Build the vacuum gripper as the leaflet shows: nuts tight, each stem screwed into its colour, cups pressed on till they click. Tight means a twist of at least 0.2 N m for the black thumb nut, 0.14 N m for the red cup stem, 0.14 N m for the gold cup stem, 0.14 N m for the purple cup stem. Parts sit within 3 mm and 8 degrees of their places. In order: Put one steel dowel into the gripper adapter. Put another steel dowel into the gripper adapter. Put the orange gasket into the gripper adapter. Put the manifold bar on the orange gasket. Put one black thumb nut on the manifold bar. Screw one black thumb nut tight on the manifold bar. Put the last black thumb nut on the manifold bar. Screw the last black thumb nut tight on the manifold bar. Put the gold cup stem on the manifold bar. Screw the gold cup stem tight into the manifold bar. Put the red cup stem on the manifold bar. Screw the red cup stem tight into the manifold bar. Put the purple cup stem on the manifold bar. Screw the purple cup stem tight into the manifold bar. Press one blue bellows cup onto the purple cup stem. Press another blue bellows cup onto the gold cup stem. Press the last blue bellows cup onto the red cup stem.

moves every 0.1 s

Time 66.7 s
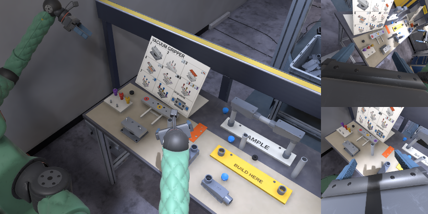C546 R518718431501559581596477516110e502708264 L412699565576560477506458409110e288756552

R499498499 L498499499
R499497499 L498497500
R498494500e505496504 L499494500e503496500
R498489500e505490504 L499489500e503492500
R499484499e504485504 L498485499e502487500
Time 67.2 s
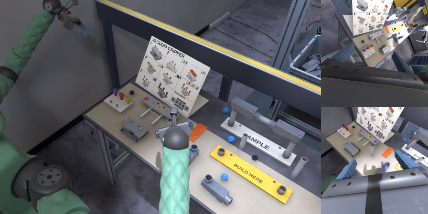C546 R518715431501559581596477516110e502706264 L412696566576560477506458409110e288754552

R499481499e504483504 L498481499e502484500
R498476500e505481505 L498476500e503480501
R498475500e506482505 L498476500e504480501
R499476499e506483505 L498477500e504480501
R499478499e505482504 L499478499e503481500
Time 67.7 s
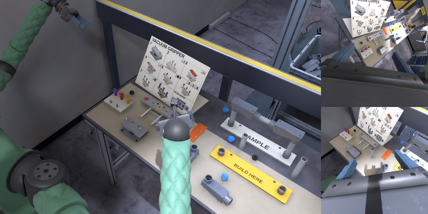C546 R518703431501559581596477516110e502697264 L412684566576561477506458409110e288743552

R499478499e504479504 L499478499e503481500
R498479500e504479504 L498479499e502482500
R498481500e505482504 L498481500e502483500
R498481499e505483504 L498482500e503483500
R499478499e505481504 L499479500e503481500
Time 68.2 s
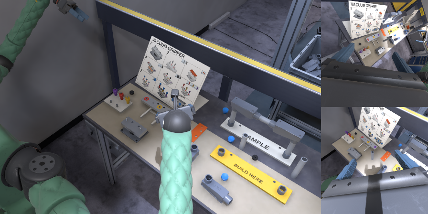C546 R518693431501559581596477516110e502686264 L412674566576561477506458409110e288733552

R499478499e505479504 L499479499e503481500
R499477500e505478504 L498477499e503479500
R498477499e505478505 L498477499e503480500
R498475499e505478505 L498475500e503478500
R498475499e505477505 L498475500e503477500
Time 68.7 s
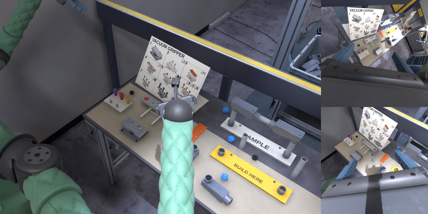C546 R518682431501559581596477516110e502675264 L412663566576560477506458409110e288721552

R498476500e505477505 L498477499e502479500
R499477500e505478505 L498478499e503480500
R499478499e505480505 L498479500e503481500
R499477499e505480504 L499478500e503480500
R498476499e505478505 L499476499e503479500
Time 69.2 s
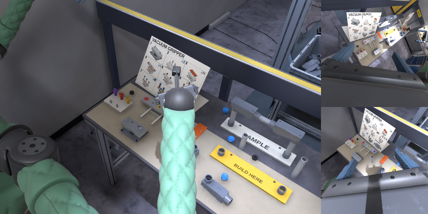C546 R518670431501559581596477516110e502663264 L412651566576561477506458409110e288710552

R498476499e505477505 L498476499e503478500
R498476500e505477505 L498475499e503478500
R498478500e505479505 L498478500e503480500
R498478499e505481505 L498479500e503481500
R499477499e505480505 L498478500e503481500
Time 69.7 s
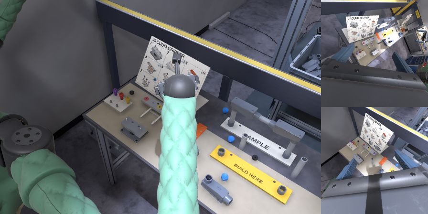C546 R518658431501559581596477516110e502652264 L412639566576561477506458409110e288698552

R499480499e505479505 L498480499e503482500
R498484499e504480504 L498484499e502485499
R498489500e505486504 L498489499e502490499
R498493500e506493505 Le502495500
hold
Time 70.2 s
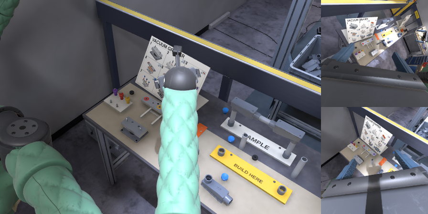C546 R518653431501559581596477516110e502643263 L412634565576561477506458409110e287691552

hold
hold
hold
L500506495501500500500
L504517490502500500460
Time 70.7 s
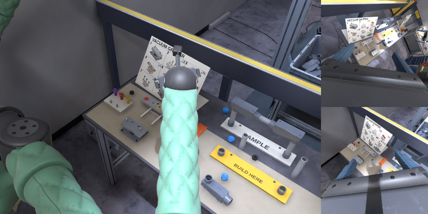C546 R518653431501559581596477516110e502643263 L413636564576561478506459409110e287692552

L509531484503500501460
L512541479504500501460
L514549477505500501460
L514551477505500501460
L513552477505500501464e499529489
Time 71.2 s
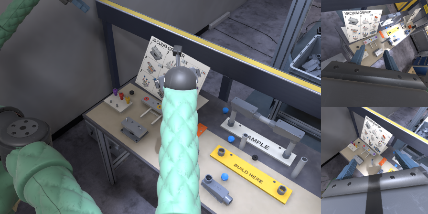C546 R518653431501559581596477516110e502643263 L421661553575564483507467406043e284704548

L513554476505500501500e500530488
L512553478505500501500e499527488
L512554479506500502500e499526488
L512556479506500502500e500528486
L512555480505499501500
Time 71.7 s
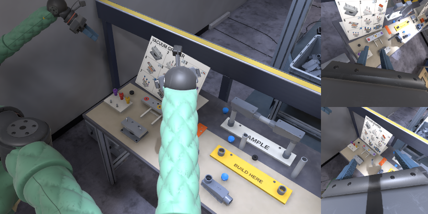C546 R518652431501559581596477516110e502643263 L429691542573568490508477403034e282718541

L511556480505499501500
L510557481505500502500
L510555483505500502500
L510557483505500501500
L510557483506500501500
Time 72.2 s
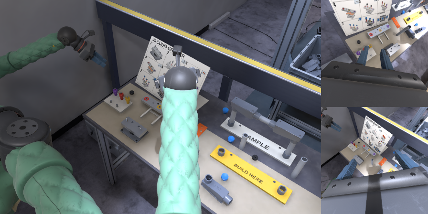C546 R518653431501559581596477516110e502643264 L435722533571570497509486401034e281732532

L509557484506499502500
L509557484505499502500
L508558485505500501500
L507558486506500501500
L507553488505500501500
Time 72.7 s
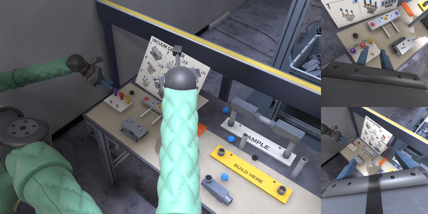C546 R518652431501559581596477516110e502643264 L440753525569572504510497401034e281745523

L506550489504500501500
L504540492503499501500
L501529494
L500519497
L500509498
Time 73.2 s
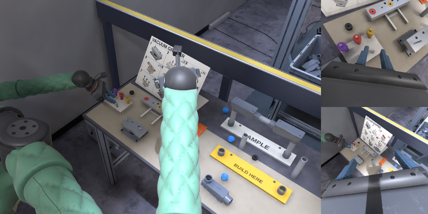C546 R518652431501559581596477516110e502643264 L442771522568573507510500401034e281753515

hold
L499498500
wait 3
L498497500
hold
L498497500
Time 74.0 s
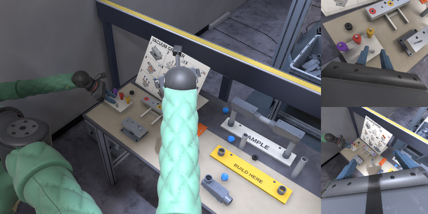C546 R518652431501559581596477516110e502643264 L442770522568573507510500401034e281753515

hold
hold
hold
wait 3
L504504499500500500486
L508510499
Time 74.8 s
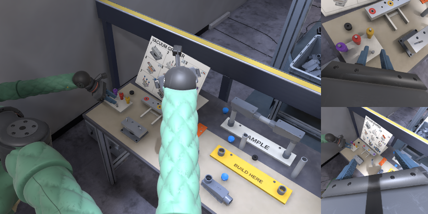C546 R518652431501559581596477516110e502643264 L443771522568573507510500401034e281754515

L508516500
L504519501
L501518500
L499513499
L499506499
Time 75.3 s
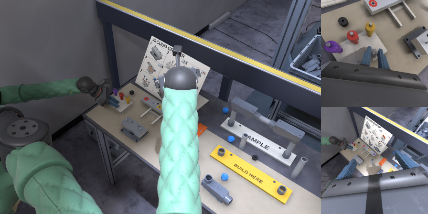C546 R518652431501559581596477516110e502643264 L446781522568573507510500401020e283757512

L499502499
L499500500
L499500500501500500480
L499499500
hold
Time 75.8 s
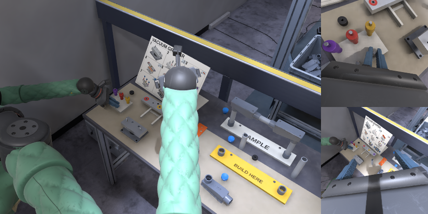C546 R518652431501559581596477516110e502643264 L446781522568573508510501401009e283757512

hold
hold
hold
L499489499
L501479497
L507470488e516495510
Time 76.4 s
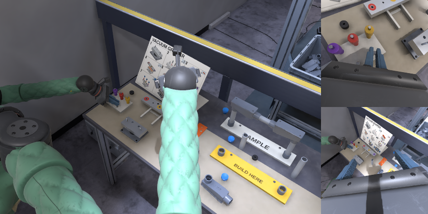C546 R518652431501559581596477516110e502643264 L446776521568573508510501401008e284756513

L515465477500501500500e526498508
L524469467e537504502
L530475459e544508495
L533483455e547511490
L533487454e548512487
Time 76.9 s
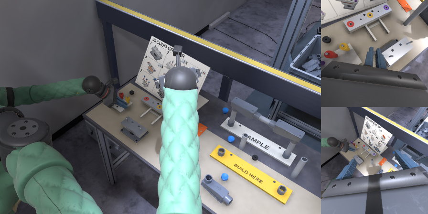C546 R518653431501559581596477516110e502643264 L462763501568573507510501400008e302759512

L533494453e547513484
L533497454
L528503461
L522506468
L514509478
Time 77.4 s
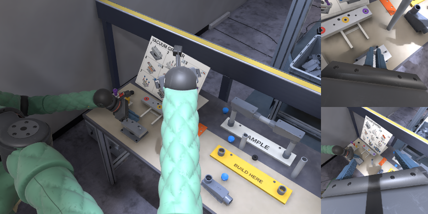C546 R518653431501559581596477516110e502643264 L477765481568573507510501400008e322765503

L507508488
L502505495
hold
hold
hold
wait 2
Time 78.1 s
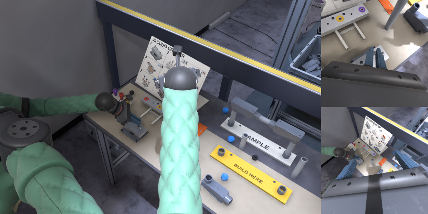C546 R518653431501559581596477516110e502643264 L479767479568573507510501400008e324766501

hold
L499500500
L499502500
L498504499499500500500
L498504499
L499504500
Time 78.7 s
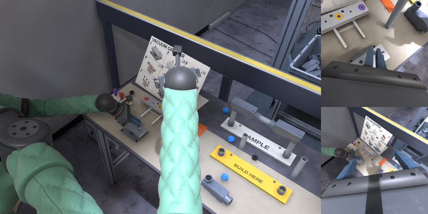C546 R518652431501559581596477516110e502643264 L478769479568573506510500400008e324767501

L499503500
L499503500
L499504500
L499504499
L499504499
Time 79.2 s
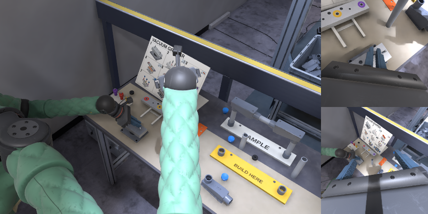C546 R518652431501559581596477516110e502643264 L479772479568573506510500400008e323767500

L499504500
L499503500
hold
hold
L499500500500500500511
L499499500
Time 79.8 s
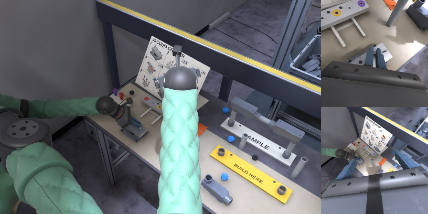C546 R518652431501559581596477516110e502643264 L479773479568573506510500400008e322768499

hold
hold
hold
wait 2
L497488501
L495477504500500500515
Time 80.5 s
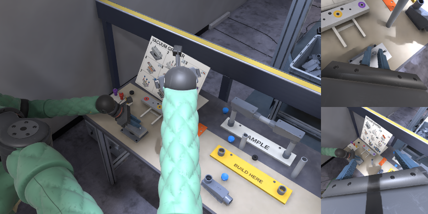C546 R518653431501559581596477516110e502643264 L478770479568573506510500400019e323767500

L487466513
L478459523500499500500
L472454529
L470450532500499500500
L469449533500498500500
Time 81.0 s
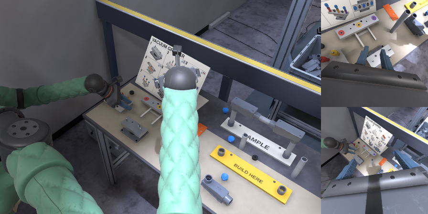C546 R518652431501559581596477516110e502643264 L466747493568573507511500401034e317759511

L470450533
L469452534500499500500
L466455537500499500500
L463465540500499500500
L460476543500498500500
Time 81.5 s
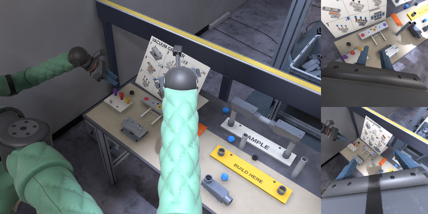C546 R518652431501559581596477516110e502643264 L448726513568573509514500401034e304747524

L462502541
L467527535500499501500
L475547526500499501500
L483557518500498500500
L489562511
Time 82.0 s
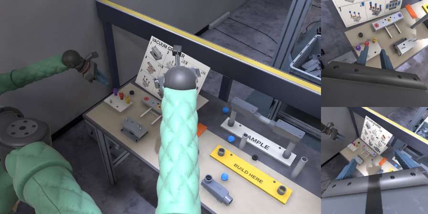C546 R518652431501559581596477516110e502643264 L435746528567574511516499401034e281748520

L492562507
L495555504501499500500
L496546502
L497535501
L498523500
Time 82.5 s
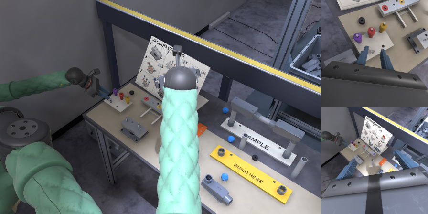C546 R518652431501559581596477516110e502643264 L433771530567574512517500402034e273755511

L499511499
L499502499
hold
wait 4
L505506501500499500486
L510513502
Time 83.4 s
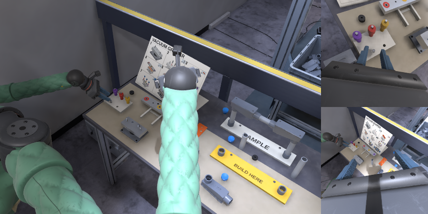C546 R518652431501559581596477516110e502643264 L433773530567574512518500402034e274757509

L509517501
L502516501
L499510500
hold
L499499500
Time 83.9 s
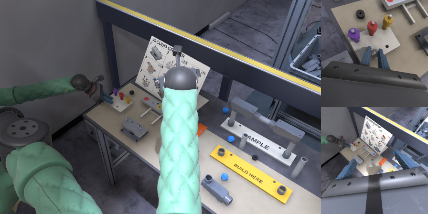C546 R518652431501559581596477516110e502643264 L436781530566574512518500402020e276759507

L499499499500500500480
hold
hold
hold
hold
hold
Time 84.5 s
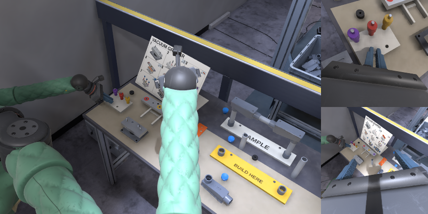C546 R518652431501559581596477516110e502643264 L436781530566574512518500402009e276759507

L500489499500501499500
L502480496500502499500
L511473484500506500500
L521472470500510500500
L529472460500513500500
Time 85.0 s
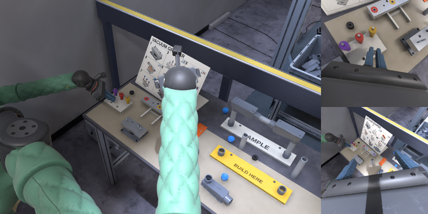C546 R518652431501559581596477516110e502643264 L443770521568574505507500400009e281757511

L531476456500513500500
L533479454499514500500
L533483452499514500500
L534488451500514500500
L533494453500513500500
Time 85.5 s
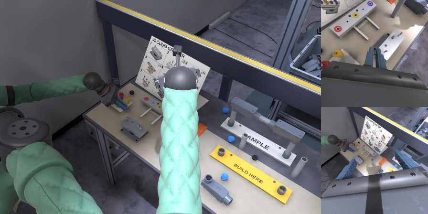C546 R518653431501559581596477516110e502643264 L460762499567574490485500401009e302757514

L528503461500510500500
L521510470500507500500
L512514482500504499500
L505513490
L500508497
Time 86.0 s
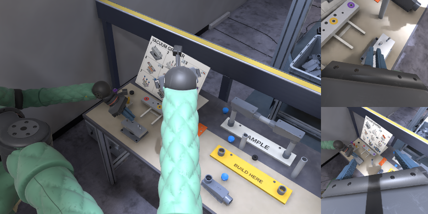C546 R518653431501559581596477516110e502643264 L470768485565574482473500404009e313760511

hold
hold
hold
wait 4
L498500500
L498502500
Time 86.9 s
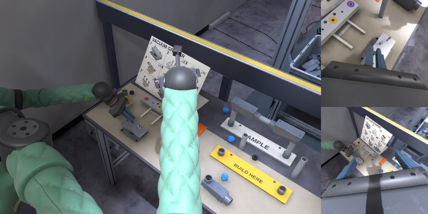C546 R518652431501559581596477516110e502643264 L470769485565574482473500404009e313760510

L499503500
L499503500
L499504499
L498504499
L498504499
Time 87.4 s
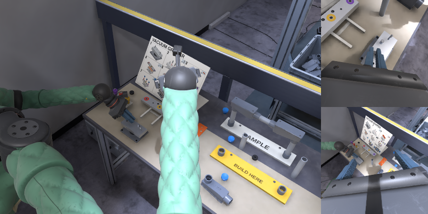C546 R518652431501559581596477516110e502643264 L470772485565574482473500404009e312761510

L499504500
L499503500
hold
hold
L499500499500500501511
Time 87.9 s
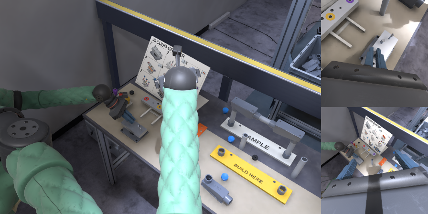C546 R518652431501559581596477516110e502643264 L470773485565573482473500404009e312761509

L499499499
hold
L499498500
hold
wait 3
R502507504499502500500 L498489501
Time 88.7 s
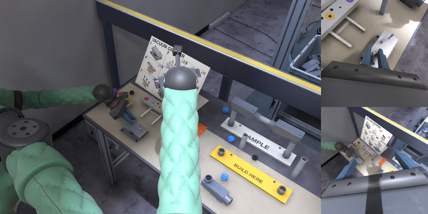C546 R518652431501559581596477516110e502643264 L470773485565574482473500404020e312761509

R506517511498504501466 L496480505500499500500
R511530518497507501500 L489476520500496499500
R514540523497510502500e524500525 L482477536500493499500
R515547526496512502500e529506530 L476478547500491499500
R516550526495512503500 L473479551500491499500
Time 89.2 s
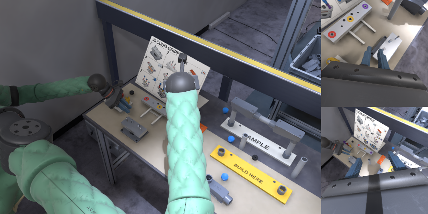C546 R525670441510563577598481503076e512642274 L464762499567573488482500402020e306757515

R517553525495513503500 L472482554500491499500
R517553524496513503500 L472483554500491499500
R515554523496513503500 L472484554500491499500
R515554522496513503500 L472485554500490499500
R514554521496512503500 L472487554500490499500
